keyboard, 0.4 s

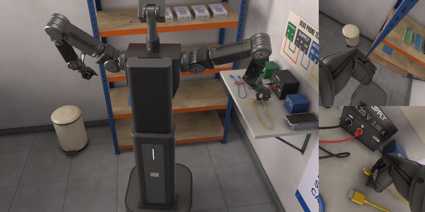R 564 1015 1358, 0 100 0, 100 0 -7, 2, tips 14 28 90, 15 48 92, 5 37 53, -8 34 48, -18 33 44. L -424 912 1539, 80 57 17, 55 -60 -58, 0, tips 18 -37 68, 15 -40 105, 5 -37 63, -8 -33 56, -19 -32 50. Base. Camera 1026, -2 60 80, 100 4 0

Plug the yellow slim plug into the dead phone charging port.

R> a3 r29 s33 i2 e11 l2 x2 ring 0 1 -1
